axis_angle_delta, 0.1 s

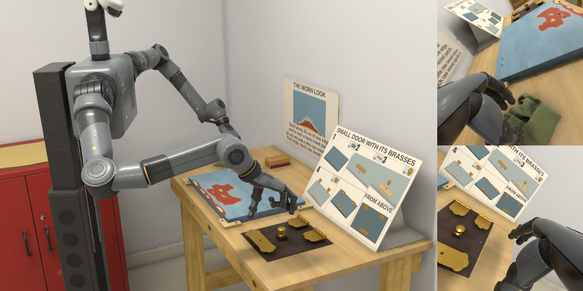R 582 -410 175, 0 0 -100, 97 25 0, 96, tips 17 -11 122, 29 103 124, 6 104 125, -13 40 67. L 455 415 44, -6 -5 -100, -69 73 0, 41, tips 17 -18 123, 26 -75 125, 6 -75 125, -15 -75 121. Camera 499 -1639 803, -4 94 -33, 100 2 -5

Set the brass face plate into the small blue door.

right position: -0.9 3.7 -4.2; rotation: 0.01 -0.11 0.99 3.0; gripper: 7.5; thumb: 0.0 1.3 0.2; index: -0.1 -1.2 0.0; middle: 0.0 -1.2 0.0; ring: 0.0 0.0 0.0
left position: -0.1 -0.1 4.7; rotation: -0.64 0.77 0.06 0.1; gripper: 4.0; thumb: 0.0 0.0 0.0; index: 0.0 0.0 0.0; middle: 0.0 0.0 0.0; ring: 0.0 0.0 0.0
